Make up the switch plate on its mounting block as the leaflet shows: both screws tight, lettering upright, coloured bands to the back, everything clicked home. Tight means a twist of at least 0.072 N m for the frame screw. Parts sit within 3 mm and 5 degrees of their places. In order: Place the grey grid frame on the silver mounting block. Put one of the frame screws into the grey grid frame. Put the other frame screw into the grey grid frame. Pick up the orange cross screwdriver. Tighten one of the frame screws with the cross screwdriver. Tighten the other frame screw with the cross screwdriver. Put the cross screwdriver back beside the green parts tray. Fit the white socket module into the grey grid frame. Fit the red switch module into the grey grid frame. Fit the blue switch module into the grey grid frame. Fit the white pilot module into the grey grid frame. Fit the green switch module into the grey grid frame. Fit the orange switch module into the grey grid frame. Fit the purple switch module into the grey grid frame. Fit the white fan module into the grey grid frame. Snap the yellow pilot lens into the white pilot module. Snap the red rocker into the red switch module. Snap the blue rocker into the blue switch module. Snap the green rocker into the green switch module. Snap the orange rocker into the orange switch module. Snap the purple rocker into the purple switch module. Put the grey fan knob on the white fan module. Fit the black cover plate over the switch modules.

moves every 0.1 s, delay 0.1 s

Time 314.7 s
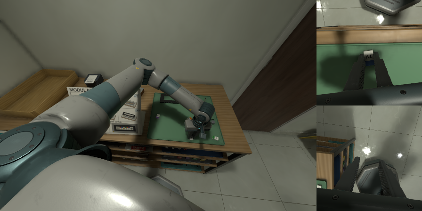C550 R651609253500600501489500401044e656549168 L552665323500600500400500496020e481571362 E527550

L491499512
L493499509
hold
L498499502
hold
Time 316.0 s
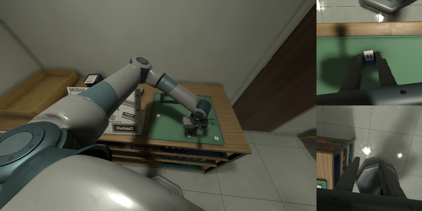C550 R651609253500600501489500401044e656549168 L550665326499600500400499496029e478570363 E527550

L499478500500492500500
L499477500500478500500
L499481499500463500500
L499485499500452500500
L498488499500445500519
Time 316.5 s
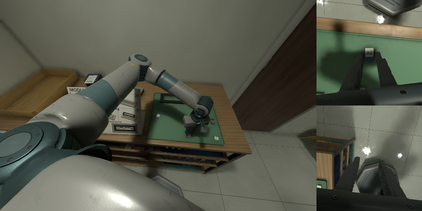C550 R651609253500600501489500401044e656549168 L550658326500600500402500479029e477568363 E527550

L499489500500442499500e497504500
L499491500500441500500
L500494500500441500500
L500498499500442500500
L500503499500444500500
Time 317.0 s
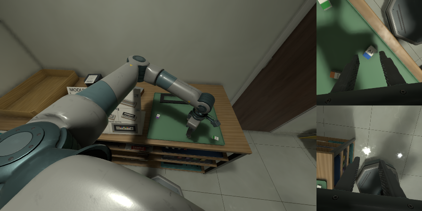C550 R651609253500600501489500401044e656549168 L550654326499600500443499418048e476569363 E527550

L499507499500452500500
L498512499500464500500
L499512500501477500500
hold
hold
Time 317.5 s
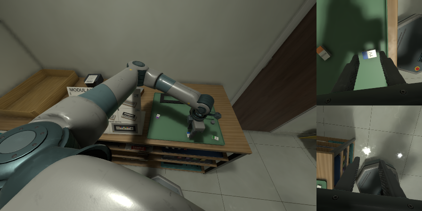C550 R651609253500600501489500401044e656549168 L550658326499600500501500400048e475576362 E527550

hold
hold
hold
L498505499500500499500
L498510499
L498515499
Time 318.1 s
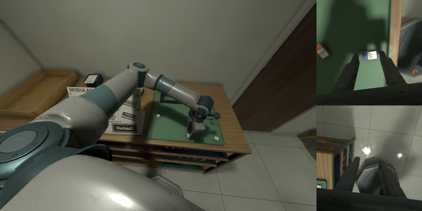C550 R651609253500600501489500401044e656549168 L550659326500600500504500400048e475576362 E527550

L499515499
L499513499
L499508499
L499504500
hold
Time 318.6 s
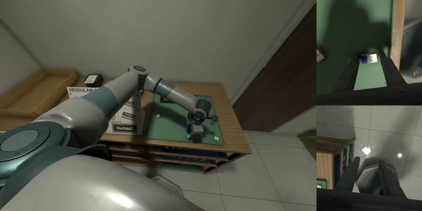C550 R651609253500600501489500401044e656549168 L550664326500600500504500400048e474580361 E527550

hold
L499500500500500500460
L499500499500500500460
L499500499500500500460
L499499499500500500490
L499499499500500500490
L499499499500500500490
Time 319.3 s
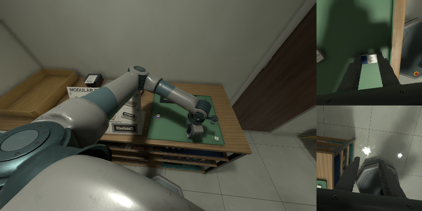C550 R651609253500600501489500401044e656549168 L550665326500600500504500400035e474580361 E527550

hold
hold
L498499500
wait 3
L499489500
L499477500
L497457503500501500500
L492442508500502500500e492461511
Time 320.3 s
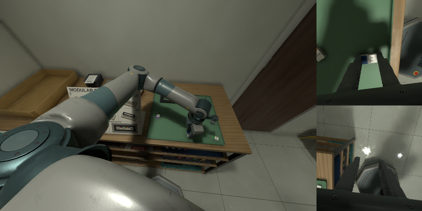C550 R651609253500600501489500401044e656549168 L550662326500600500504500400035e474579362 E527550

L481438521500503500500
L469443536500504500500
L458459550499505500500
L451475559499505500500
L447488564500505500500
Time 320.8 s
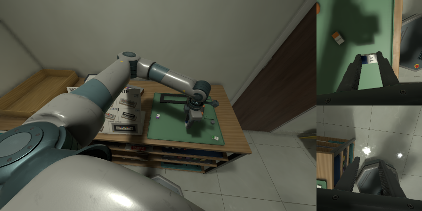C550 R651609253499600501489501401044e656549168 L541641338500600500499500400035e458563367 E527550

L445495566500505501500
L445498567501505501500
L445499567501505500500e442492496
L444499567501505500500e444492494
L443499566500505500500e450491493
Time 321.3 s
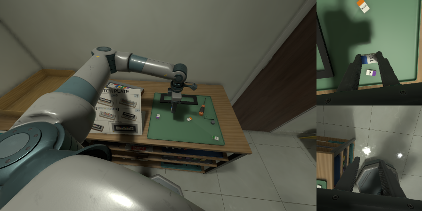C550 R652609253500600501489501401044e656549167 L521639363500600500492500400035e434560367 E527550

L440499564500505500500
L438499561500505500500
L435499557501505500500
L431499553501505500500
L427500547501505500500
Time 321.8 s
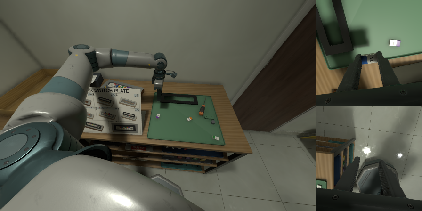C550 R652608253499600501489501401044e656549167 L500638385500600499486499401035e419557363 E527550

L424500543501505500500
L422500539501505500500e458494482
L421499537500505501500e462494482
L421499536500505501500
L421499536500505501500
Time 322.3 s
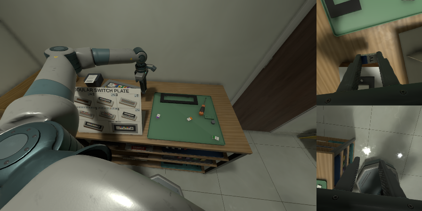C550 R652608253500600501489501401044e657549167 L472639402501600500479500402035e401556356 E527550

L421499536501505500500
L420499536501505500500
L420499535501505500500
L421499535501505501500
L423501534501505501500e493499495
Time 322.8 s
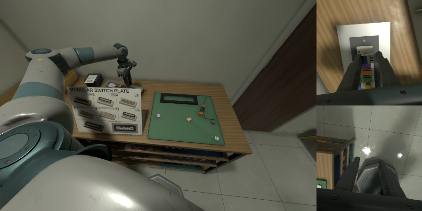C550 R652608253500600501489501401044e657549168 L442639416501600499473500404035e390556350 E527550

L428503533501505501500
L441507526
L458510519501503500500
L476513510
L488514504
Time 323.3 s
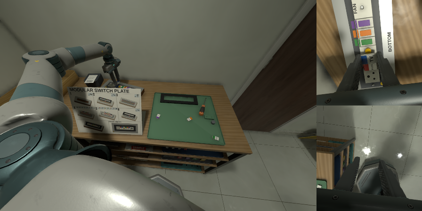C550 R652609253500600501489500401044e657549168 L416641428501600500467500405035e389557349 E527550

L496514501500500501500
L499513500
L500509499
hold
hold
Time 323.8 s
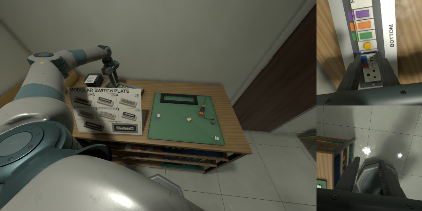C550 R652609253500600500489500401044e657549168 L413646429500600500467500406035e390560350 E527550

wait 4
L501499499
hold
hold
L502501499
L502503499501501499500
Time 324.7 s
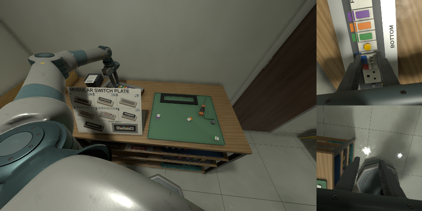C550 R652609253500600500489500401044e657549168 L413647429500600500467500406035e390560350 E527550

L502503499
L501502499
hold
hold
hold
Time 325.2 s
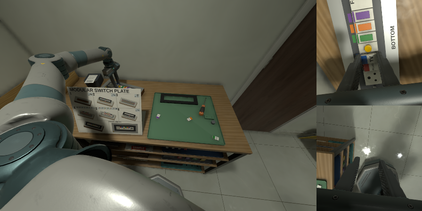C550 R652609253500600500489500401044e657549168 L414648429501600500466501406035e390560349 E527550

L499500499500500501500
L498501499
L498503499
L499505499
L500509499
L500512499
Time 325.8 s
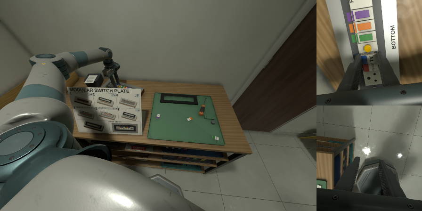C550 R652609253500600500489500401044e657549168 L414650429500600500466500406035e391561350 E527550

L500513499
L500513499
L499514499
L499513499499500500500
L499506498
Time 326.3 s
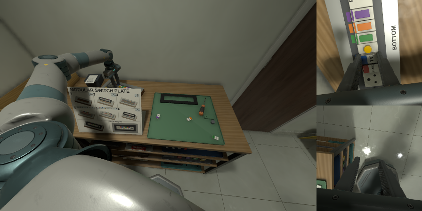C550 R652609253500600501489501401044e656549169 L413651431499600501466501406035e391562351 E527550

L500498498
L500497498
hold
hold
hold
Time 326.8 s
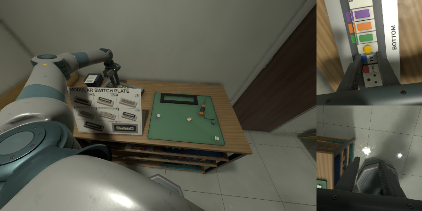C550 R652608253500600500489500401044e657549167 L414651429499600500466500406035e391561350 E527550

hold
hold
L500498499
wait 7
L500499499500500500510
L500499499500500500509
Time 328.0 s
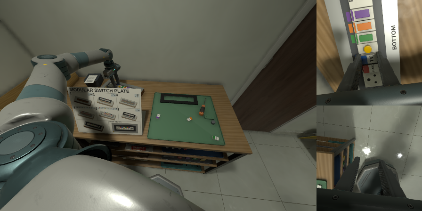C550 R652609253500600500489500401044e657549167 L413651429500600500466500406035e391562350 E527550

hold
hold
L500496499
L500486498500499500500
L504476496500498500500
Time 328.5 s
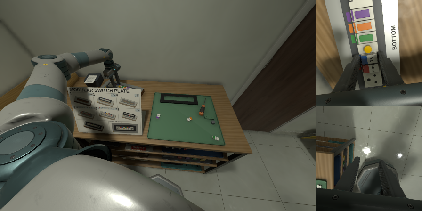C550 R652609253500600500489500401044e657549167 L414650429500600500466500406044e391562350 E527550

L521472488500495500500
L541475479500491500500
L561483471500487500500
L571490466500484500504
L577495463500483500500
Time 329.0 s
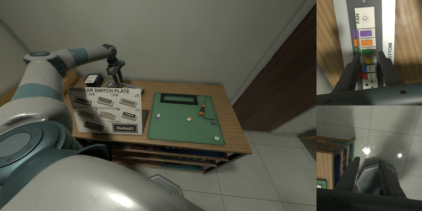C550 R652609253500600500489500401044e657549168 L426642424499600500476500403046e389558349 E527550

L579497461500483500500e515498510
L579499461499482499500e522499514
L579499461499482499500
L579499461499482499500
L579499461500482499500
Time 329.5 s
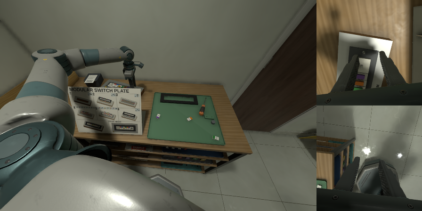C550 R652608253500600501489500401044e657549168 L456641410499600500499500400048e394557352 E527550

L579499461500482499500
L579499461500482499500
L578499460500482500500e551504521
L577499458499483500500e554504520
L576499455499483500500e555503518
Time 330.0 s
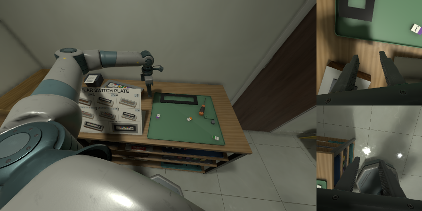C550 R652609253500600500489500401044e657549168 L487641395499600500523500403048e409559360 E527550

L574499453500483499500e558505516
L573499451500482499500e559504514
L571499449500482499500e560507511
L570499448500482499500e564506509
L569499447500482500500e566507506
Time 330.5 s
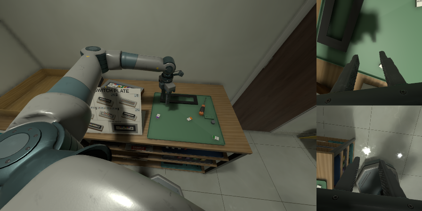C550 R652608253500600500489500401044e656549168 L519641375499600500547500412048e435561367 E527550

L569500446500482500500
L568499446500482500500
L568499446500482499500
L568499446500483499500
L568499446500483499500
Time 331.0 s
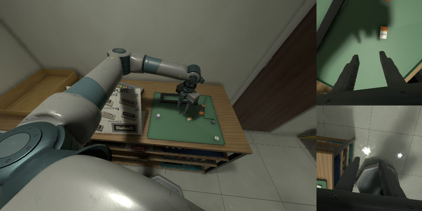C550 R651608253500600500489500401044e656549168 L545641355499600500567500425048e462563367 E527550

L569499446500483499500
L569499446500482499500
L569500446500482499500
L568503446500482499500
L565510448500483499500
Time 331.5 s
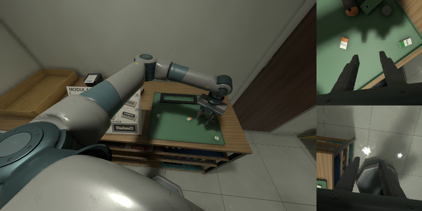C550 R651608253500600500489500401044e656549168 L570641337499600500581500441048e485566361 E527550

L557525454500483499500
L546538462500485499500
L530543475500488499500
L516539487500492499500
L505526495
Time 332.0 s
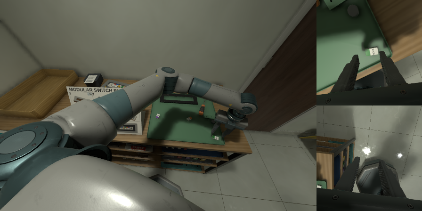C550 R651608253500600501489500401044e656549168 L589652321499600499591500459048e508574348 E527550

hold
hold
hold
hold
hold
L499499500
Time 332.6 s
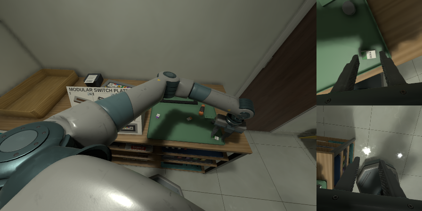C550 R651608253500600501489500401044e656549168 L590657321500600499592500461048e509578346 E527550

L499500500
L499505500
L499510500
L498514500
L498515500501500500500
L499512500
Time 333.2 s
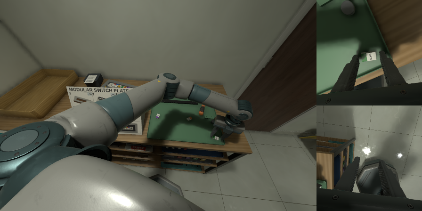C550 R651608253500600501489500401044e656549168 L590661321500600499592500461048e509579345 E527550

L499508499
hold
hold
L499500500
L499500500500500500460
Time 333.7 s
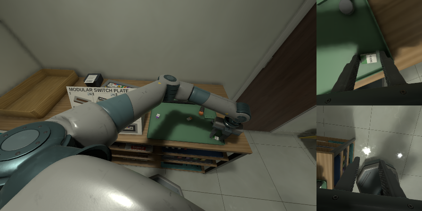C550 R651608253500600501489500401044e656549168 L590663321500600500592500461048e510581344 E527550

L499499500500500500460
L499499499500500500461
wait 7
L498499500
L497499501
hold
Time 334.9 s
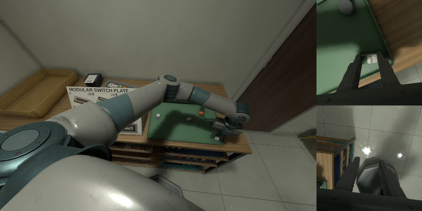C550 R651608253500600501489500401044e656549168 L590664321500600500592500461035e510581344 E527550

hold
hold
hold
L499488499
L498475500500501500500e501483504
L495454502500504500500
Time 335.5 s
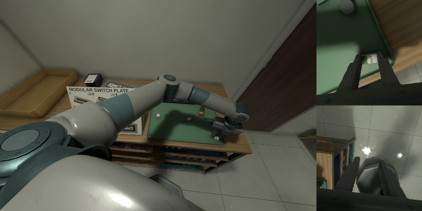C550 R651608253500600501489500401044e656549168 L590661321500600500592500461035e509580345 E527550

L488439507500509500500
L474436518500513500500
L458444530499516500500
L443461542499518501500
L434478548499519501500
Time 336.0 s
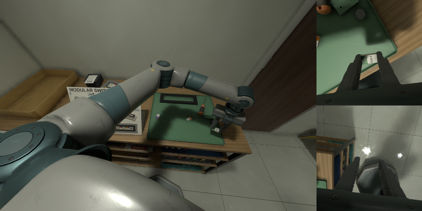C550 R651609253499600501489501401044e656549168 L582642327500600500586500449035e503569352 E527550

L429490551500519501500
L428496553500519500500
L427498553500519500500
L427499553500519501500
L427499553500518501500
